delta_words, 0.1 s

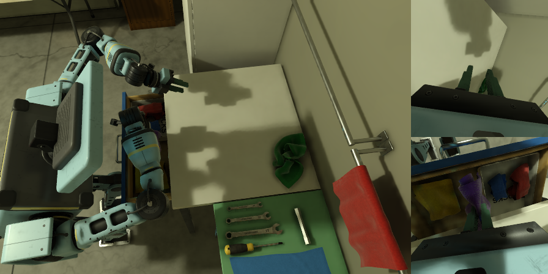R -272 1036 531, -2 98 19, -13 -19 97, 9. L -104 956 711, 81 58 13, 57 -82 9, 30. Base. Camera 1212, -1 90 45, 100 1 0

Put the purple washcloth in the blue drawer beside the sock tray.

R left 1 down 26 away 1 tipaway 2 close 5 L right 0 tipaway 0 B500500500
